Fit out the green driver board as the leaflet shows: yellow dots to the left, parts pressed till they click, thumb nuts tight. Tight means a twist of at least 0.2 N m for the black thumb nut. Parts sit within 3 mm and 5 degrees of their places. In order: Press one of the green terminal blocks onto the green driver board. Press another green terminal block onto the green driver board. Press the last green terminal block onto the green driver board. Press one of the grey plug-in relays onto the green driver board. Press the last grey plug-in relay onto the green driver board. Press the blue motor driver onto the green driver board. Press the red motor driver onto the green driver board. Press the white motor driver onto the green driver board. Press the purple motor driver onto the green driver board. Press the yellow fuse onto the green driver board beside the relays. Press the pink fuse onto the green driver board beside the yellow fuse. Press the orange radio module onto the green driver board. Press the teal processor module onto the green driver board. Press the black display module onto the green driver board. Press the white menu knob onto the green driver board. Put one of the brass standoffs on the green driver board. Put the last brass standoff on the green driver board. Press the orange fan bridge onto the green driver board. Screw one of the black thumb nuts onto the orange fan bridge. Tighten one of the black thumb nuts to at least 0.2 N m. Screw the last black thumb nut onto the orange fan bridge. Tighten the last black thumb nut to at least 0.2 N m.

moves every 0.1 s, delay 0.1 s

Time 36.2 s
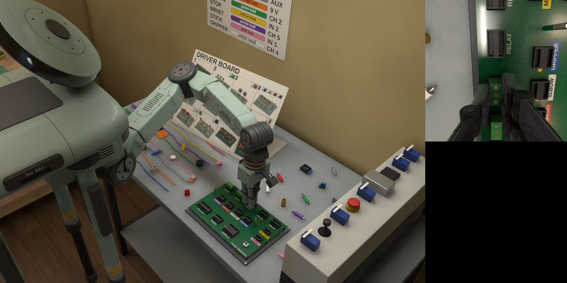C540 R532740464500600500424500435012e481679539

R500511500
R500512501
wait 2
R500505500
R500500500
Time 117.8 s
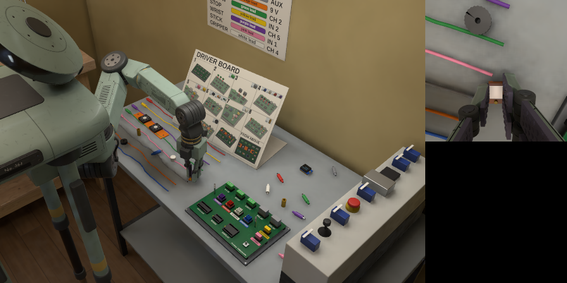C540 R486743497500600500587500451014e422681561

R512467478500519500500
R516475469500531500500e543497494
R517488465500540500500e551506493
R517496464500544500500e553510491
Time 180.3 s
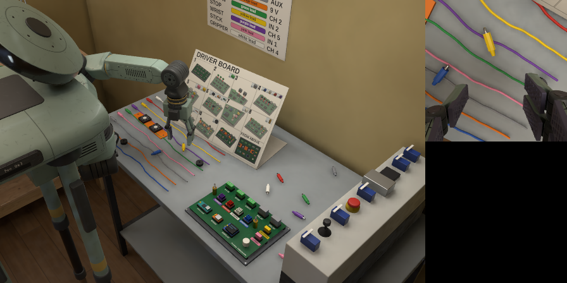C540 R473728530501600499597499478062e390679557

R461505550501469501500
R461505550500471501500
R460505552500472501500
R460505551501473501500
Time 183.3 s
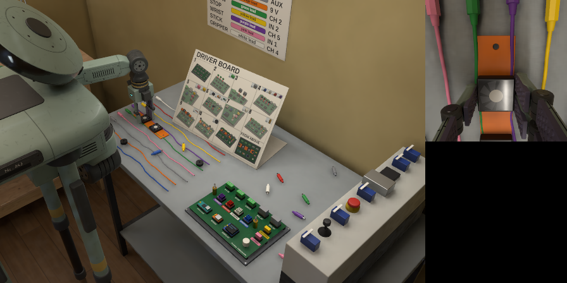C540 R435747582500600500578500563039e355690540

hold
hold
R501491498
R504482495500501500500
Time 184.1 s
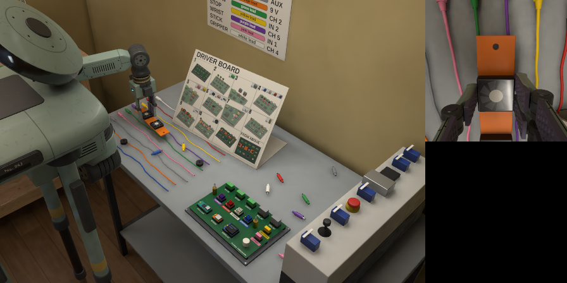C540 R440737576500600500583500556039e357685540

R538494451500530500500e519500517
R537495451500533500500
R537495451499535500500
R539495450499537500500
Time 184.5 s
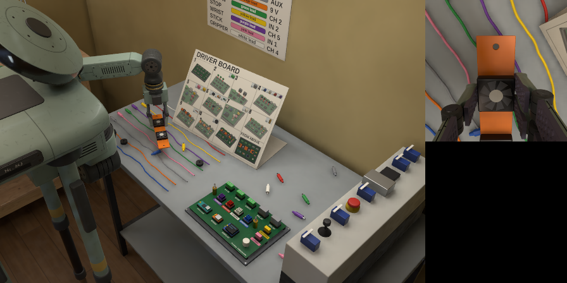C540 R454733555500600501599500517039e365683545

R539495450499540499500
R539495450499541499500
R538495451499541500500e554500525
R538495451499542500500e561501523
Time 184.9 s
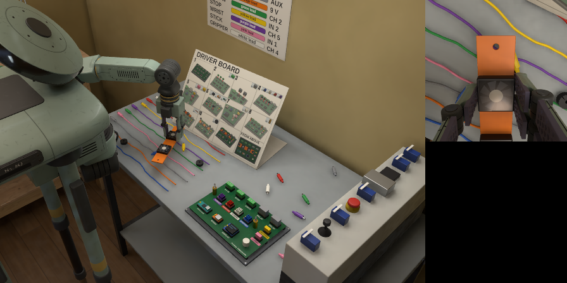C540 R471731530500600501589500454039e389681557

R539495450499543500500e567500519
R538495451499542500500
R538495450499542499500
R538495451499541499500
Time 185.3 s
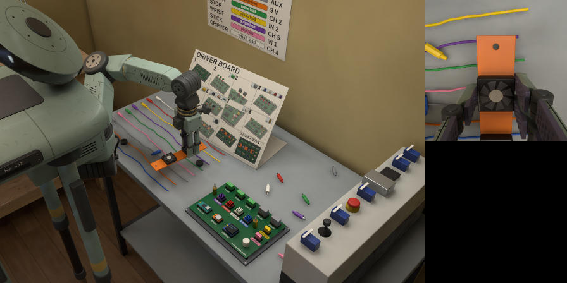C540 R485729511499600500550501413039e412681561

R538495451499540499500
R538495451500539500500
R538495451500538499500e571502480
R539495450499537499500
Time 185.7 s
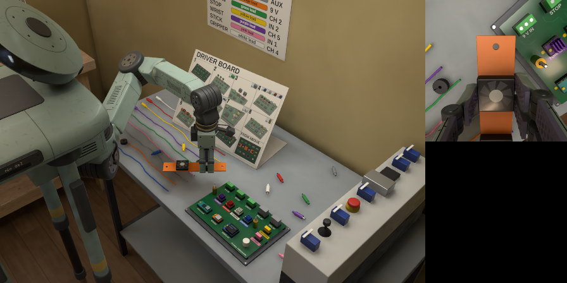C540 R500727489499600500492500400039e442679557

R539496451499534499500
R538496451499531499500
R536496454500527499500
R532498459500522499500
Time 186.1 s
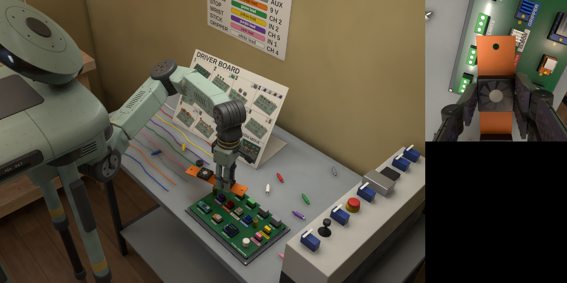C540 R515725467499600500444500417039e470680543

R525504470499515499500
R517509480499508499500
R509511491500503499500
R504509497
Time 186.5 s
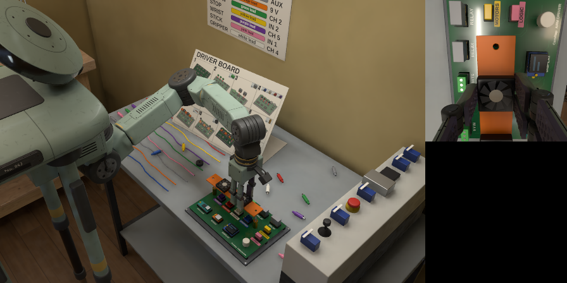C540 R525726452500600500425500434039e483681530

R502505499
hold
hold
hold
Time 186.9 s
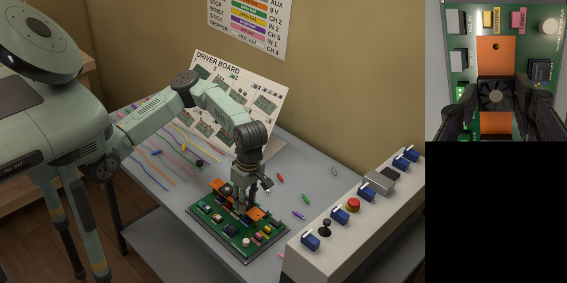C540 R526728451500600500425500434039e484682529

R498502502499500500500
R497505503499501501500
R497506504
R497505503
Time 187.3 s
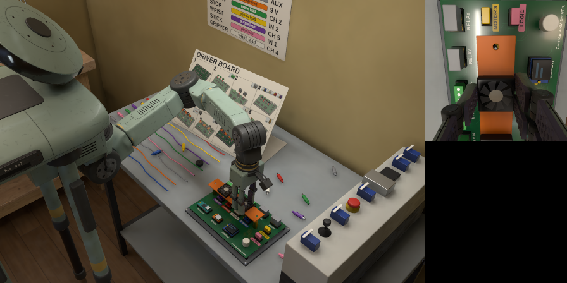C540 R525730452500600499424499435039e483683531

R498506502
R500507500
R500508500
R500507500
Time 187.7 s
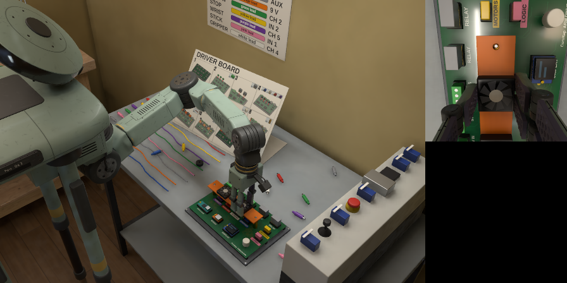C540 R525733452499600499424499435039e483684532

R500506500e501506501
R500505500e501506501
R500503500
hold
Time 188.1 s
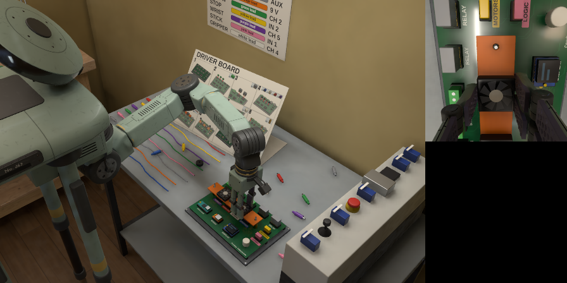C540 R525735452499600499424499435039e483686532

hold
R500501500
R500500500500500500510
R500500500500500500508
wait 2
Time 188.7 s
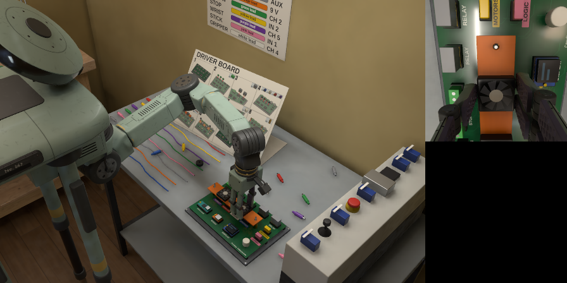C540 R525735452499600499424499435046e483686532

hold
hold
R500490500
R499479501500499500500
R495470509500494499500
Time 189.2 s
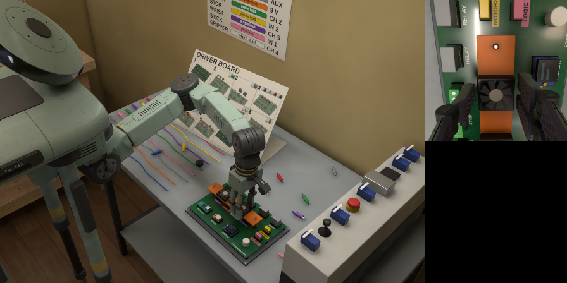C540 R525733452499600499424499435047e483685532

R489469520500486500500
R480484535500474500500
R471501548500463500500
R468510553500457500500
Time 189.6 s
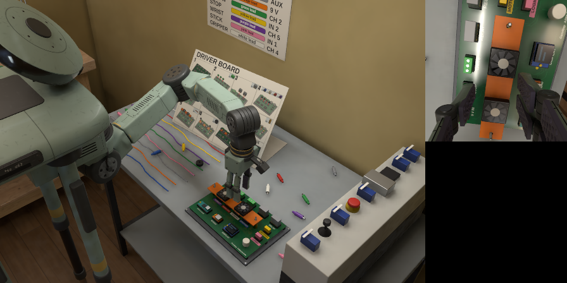C540 R521723461500600499440499420047e475679538

R470510549500456501500
R471510548500455501500e444498526
R472509547500456501500
R471509549500455501500
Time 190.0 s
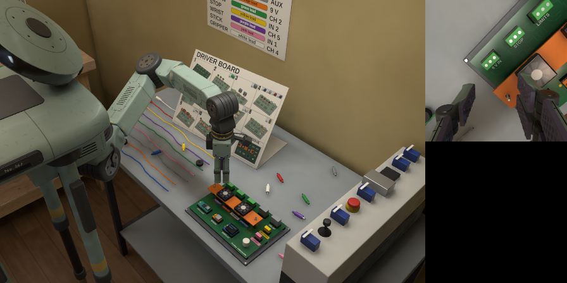C540 R507727486501600499509499400047e445677555

R470510549501456501500
R470510550501459501500
R472510547500466501500
R478513536500476501500
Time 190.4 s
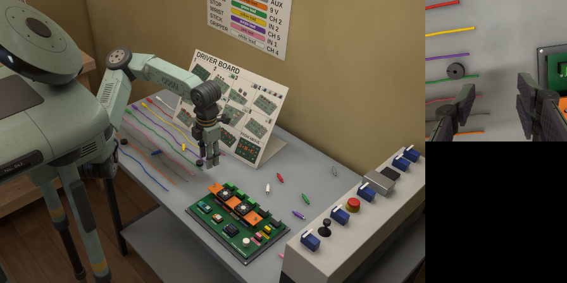C540 R497731505501600500560499420047e425676559

R487516521500487501500e478508502
R495515509501495501500e492508503
R499512503
R500506500501500500500
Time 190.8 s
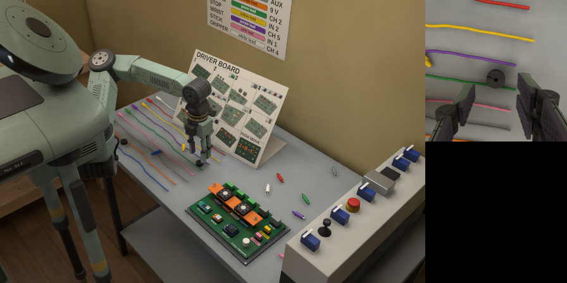C540 R491737516500600500578500437047e412679561

hold
hold
R501506500500501500490
R501512501
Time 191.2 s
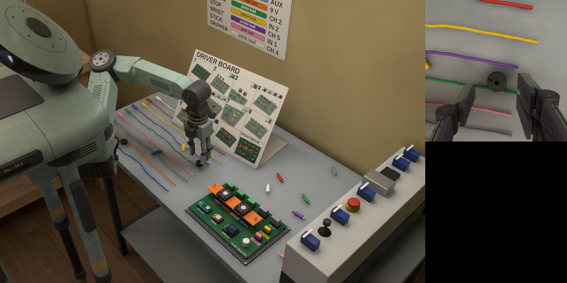C540 R491738516500600500578500438047e413680561

R501515500
R500514500
R500509500
hold
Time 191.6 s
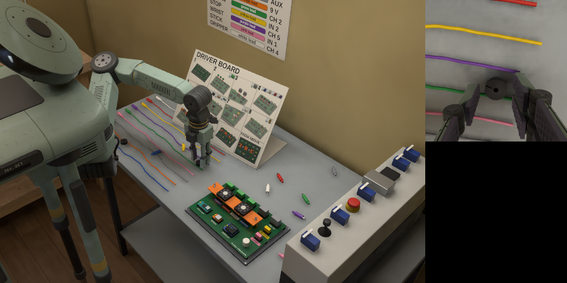C540 R491744516500600500578500437037e413682562

hold
R500499500499500500477
hold
hold
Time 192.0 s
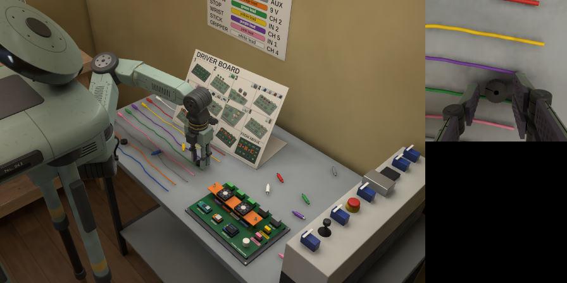C540 R491745516500600500578500437037e413682562

hold
hold
hold
hold
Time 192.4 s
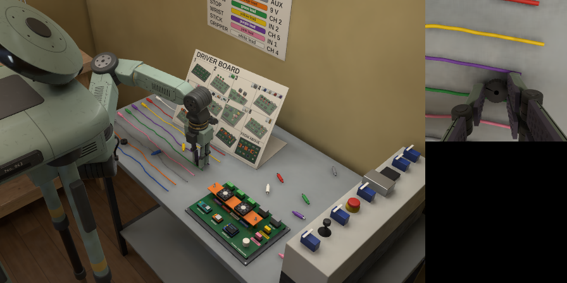C540 R491745516500600499578500437024e413682562

hold
hold
hold
R501491498
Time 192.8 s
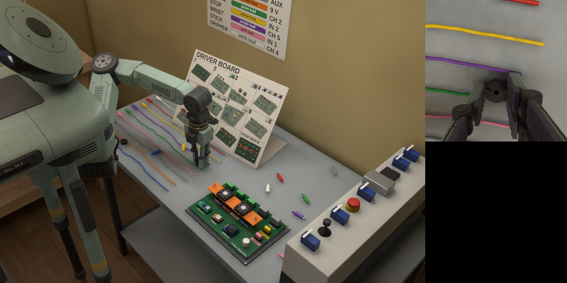C540 R491745516500600500578500437024e413682562

R503481493500499500500
R507472481501492500500
R512468468500485500500e529482494
R518470455500477500500e545491496
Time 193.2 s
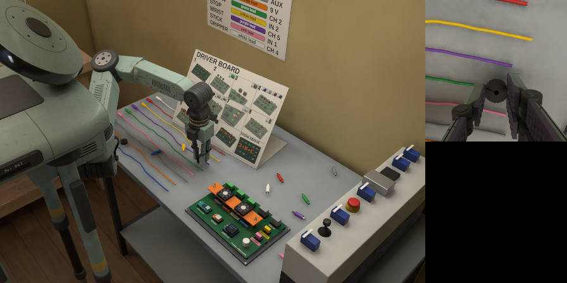C540 R492738512500600500581500441024e416677560

R520476448500471500500e555494494
R521480446500471500500e559494489
R519483449499474500500e555496486
R515492461499482500500e544501488
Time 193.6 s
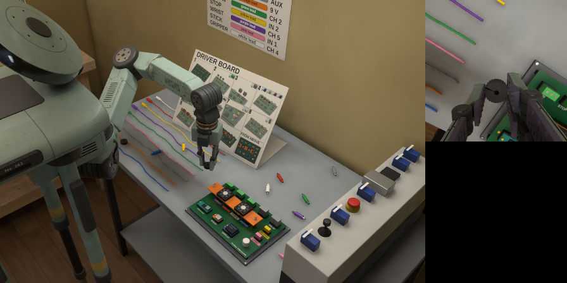C540 R499726491500600501597500475024e438673556

R510500473499490500500e530501490
R506507485e516502494
R503508494500498499500e506502498
R501505499
